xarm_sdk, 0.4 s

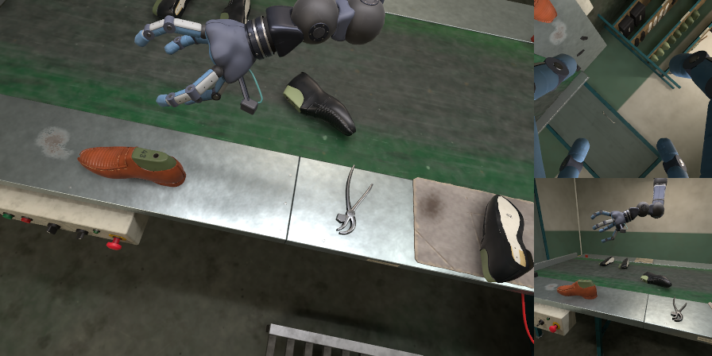R 529 -279 1148, 28 -87 -40, 0 -42 91, 113, tips 0 -64 146, 64 0 147, 0 64 147, -64 0 147. Base. Camera 888 -79 1551, -45 0 -89, -19 98 9
arm.set_servo_cartesian([529.1, -279.2, 1148.1, 113.7, -6.7, 15.1])
arm.set_gripper_position(639)
arm.move_thumb(0.0, -64.5, 146.3)
arm.move_index(64.4, 0.0, 147.0)
arm.move_middle(0.1, 64.4, 147.0)
arm.move_ring(-64.4, 0.0, 147.0)
base.move(0.0, 0.0, 0.0)

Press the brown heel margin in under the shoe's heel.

arm.set_servo_cartesian([528.9, -279.2, 1104.5, 113.7, -6.7, 15.1])
arm.set_gripper_position(642)
arm.move_index(64.7, 0.0, 147.0)
arm.move_middle(0.1, 64.7, 147.0)
arm.move_ring(-64.6, 0.0, 147.0)
base.move(0.0, -0.1, 0.0)
